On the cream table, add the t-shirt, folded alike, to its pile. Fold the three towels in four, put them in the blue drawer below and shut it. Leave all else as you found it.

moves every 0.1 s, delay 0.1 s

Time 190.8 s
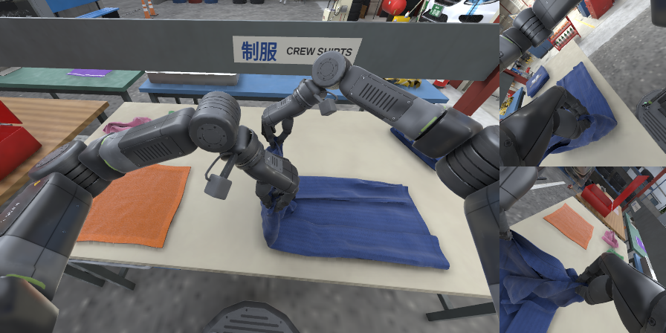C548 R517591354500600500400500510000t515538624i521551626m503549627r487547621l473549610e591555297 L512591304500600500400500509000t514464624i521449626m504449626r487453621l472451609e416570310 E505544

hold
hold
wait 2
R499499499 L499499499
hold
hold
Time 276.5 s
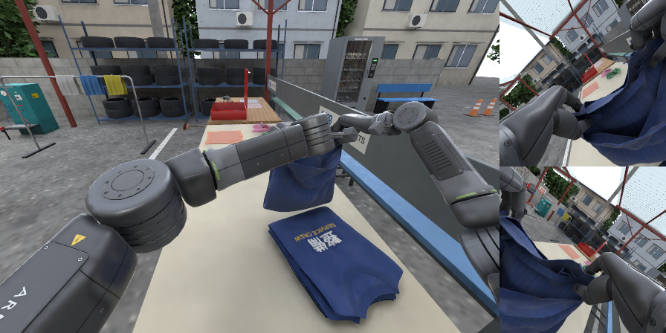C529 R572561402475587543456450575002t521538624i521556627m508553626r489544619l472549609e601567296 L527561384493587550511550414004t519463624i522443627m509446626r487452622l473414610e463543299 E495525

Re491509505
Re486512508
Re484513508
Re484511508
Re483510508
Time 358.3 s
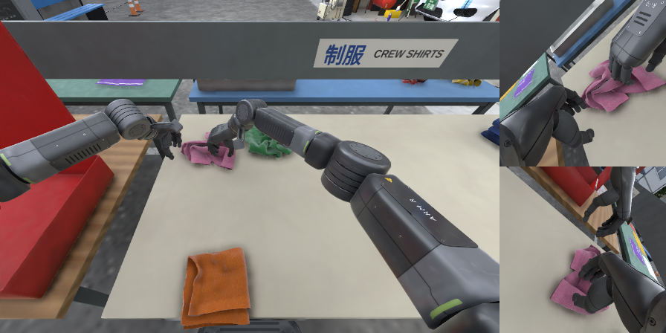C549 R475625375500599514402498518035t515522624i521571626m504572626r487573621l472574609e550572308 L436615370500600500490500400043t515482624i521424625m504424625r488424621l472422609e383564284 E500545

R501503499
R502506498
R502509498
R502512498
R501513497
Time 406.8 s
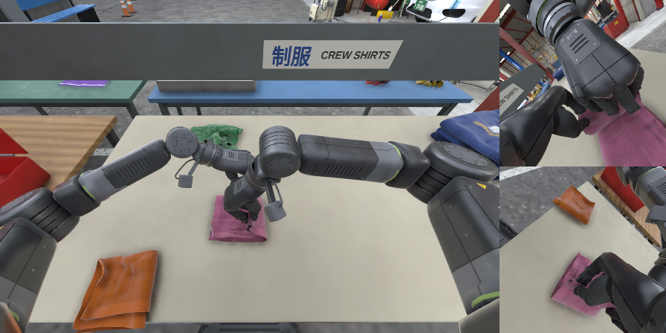C549 R496614306526597499403526501003t516534625i522552626m506553626r487549622l472549609e582568305 L498614331533594500406533501001t514460624i521444626m507443628r488453622l472451610e396587288 E500545

R478511500501500495500 L478512499500500494500
R479512500501500495500 L478512499500500494500
R480513499500500495500 L479513500500500494500
R481514499500500495500 L481514500500500494500
R483516499500500495500 L482516500500500495500
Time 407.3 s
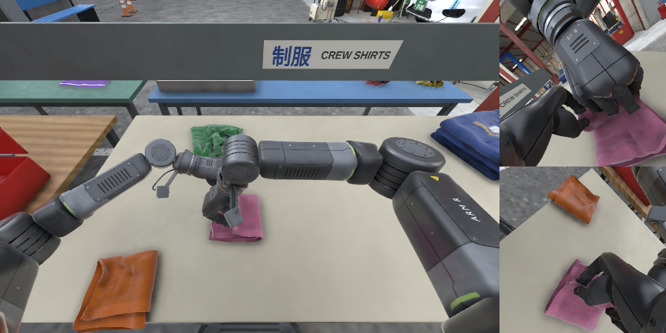C549 R485621307536593499407536500003t516534625i522552626m506553626r487549622l472549609e567570308 L487621331544590500410544501001t514460623i521444626m507443628r488453622l472451610e391592278 E500545

R484516499501500495500 L483517500500500495500
R487514500501500496500 L487514500500500496500
R491510499500500497500 L491510499500500497500
R496505499 L496505499
hold
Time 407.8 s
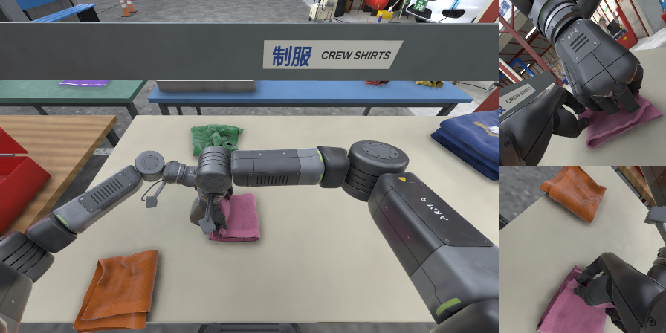C549 R479628307542591499409542500003t516534625i522552626m506552626r487549622l472549609e558572309 L480628331550586500414550501001t514460623i521444626m507443628r488453622l472451610e389596273 E500545

hold
hold
hold
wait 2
R502499499 L502499500e499497502
R503499499 L503499500
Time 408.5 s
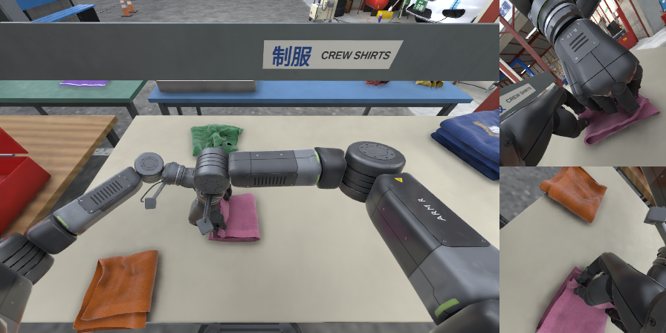C549 R478628307542591499409542500003t516534625i522552626m506552626r487549622l472549609e558572309 L480628331550587500413550501001t514460623i521444626m507443628r488453622l472451610e389596273 E500545

hold
hold
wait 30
R500500499 L500500499
R499502499 L499501499
R498503499 L498502499
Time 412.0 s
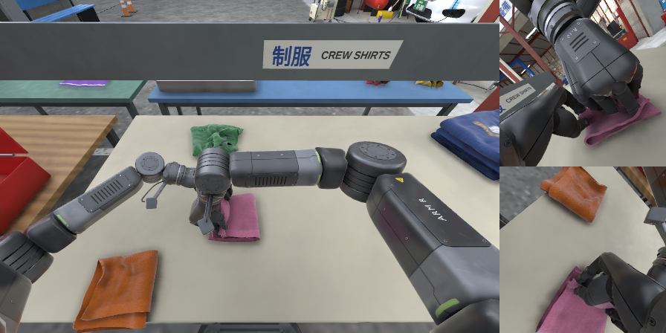C549 R478629307542591499409542500003t516534625i522552626m506552626r487549622l472549609e558572309 L480628331550587500413550501001t514460623i521444626m507443628r488453622l472451610e389596273 E500545

R498502499 L498502499
hold
hold
hold
Rt504542477i497476488m499488494r500501500l499502500 L501499500500500501500t506464480i498524488m498517491r499498500l500498500
Rt501521491i499494497m498502498r500512501l498510501 Lt503485492i499507495m498503495r499492500l498489501
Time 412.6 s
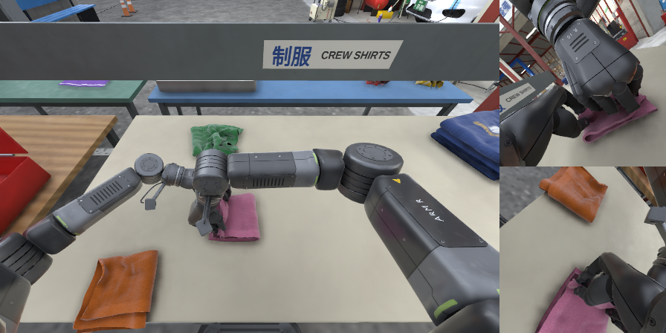C549 R478629307542591499409542500003t516534625i522552626m505553626r487549622l472549609e557573309 L479629331550587500413550500001t514460623i521444626m507443628r488453622l472451610e389596273 E500545

R500499499500500501500t499494499i500516500m499513499r500521500l499522501 L500499499500500502500t501512500i500488499m497488497r499476500l499477501
R499499499500500502500t499483500i500522500m501518500r500523500l500523500 L499499499500500503500t500523501i499482499m497484498r500474500l500478500
R498499500501500502500t499479500i499521498m501518499r501513499 L499499499500500504500t501527502i500481499m497483498l501485499
R498499500501500502500t499484500m500513500r501509499l501509499 L499499499500500503500t500517501i500488500m499490500r501491499l501492499
R498499499500500502500t500495500i500504499m500506500l501505499 L498499499501500503500t500505500i500497500m500497500l501494499
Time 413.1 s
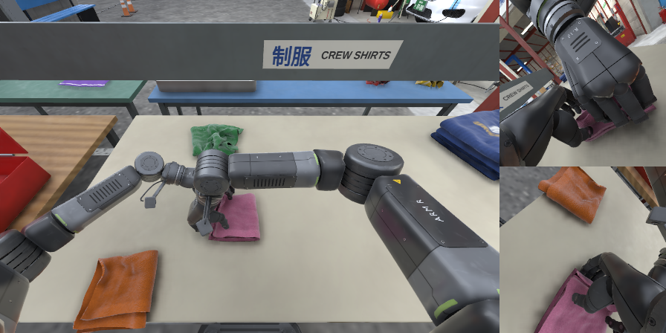C549 R477630307540592500408540500043t515517624i521576625m504575625r488573622l472575610e557573308 L478629331546589499411546500044t515483624i521423625m504424625r487425622l471426610e388594274 E500545

R498500499 L497499499500500503500
R498500499500500502500t500502500 L497499499500500503500
R497500499l500501500 L497499499500500503500t500499500
R497500499500500502500t500501500 L497499499500500504500
R496500499500500502500 L497499499500500504500
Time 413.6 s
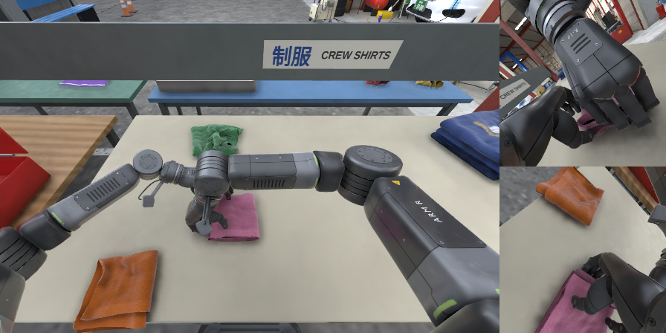C549 R475630307537593500407537500044t515517624i521576625m504576625r488576622l472578609e557574308 L476630331541591500409541500043t515482624i521424625m504424625r488424621l472422609e387592274 E500545

R496500499500500502500 L496499499500500503500
R495500499500500502500 L496500499500500503500
R496500499 L496500499
R497499499 L498499499500500502500
R499499499500500501500 L499499499
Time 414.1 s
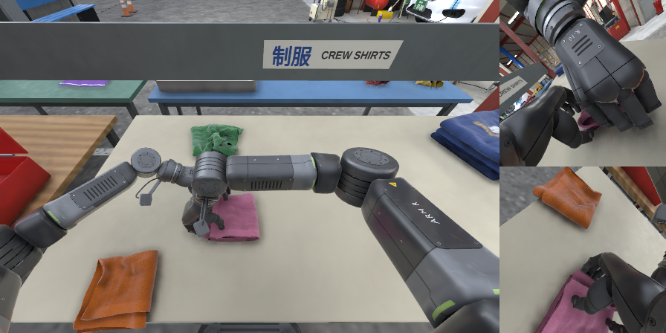C549 R472631307535594499406535500043t515518624i521576625m504576625r488576622l472579609e556575308 L473630331536593500407536500043t515482624i521424625m504424625r488424621l472422609e387591274 E500545

hold
hold
hold
R498498499 L498499499500500501500
R494498499501500501500 L494499499500500502500
R490498499501500502500e493497501 L490498499501500503500
